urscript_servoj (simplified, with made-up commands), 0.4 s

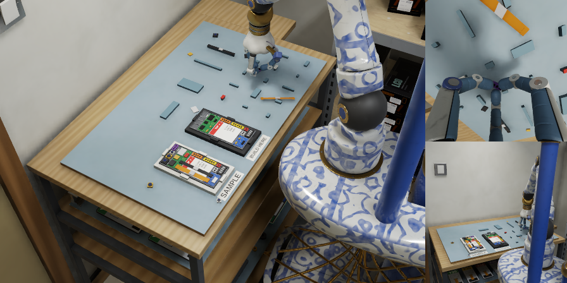R joints 46 26 13 113 -9 41 -53, 404 -239 44, 0 -1 -100, 90 44 0, 11, tips 0 -14 132, 12 6 132, -12 6 132. Torso joints 486. Base. Camera -15 966 1120, 29 -61 -74, -91 -40 -3
servoj([0.7963, 0.4509, 0.2304, 1.9800, -0.1589, 0.7222, -0.9236])
rq_move(235)
set_thumb([0.000, -0.014, 0.132])
set_index([0.012, 0.006, 0.132])
set_middle([-0.012, 0.006, 0.132])
set_torso([0.486])
set_base([0.000, 0.000, 0.0000])

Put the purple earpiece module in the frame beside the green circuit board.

servoj([0.6647, 0.4380, 0.3562, 2.0230, -0.2285, 0.7181, -1.0525])
rq_move(240)
set_thumb([0.000, -0.013, 0.132])
set_index([0.010, 0.006, 0.131])
set_middle([-0.010, 0.006, 0.131])
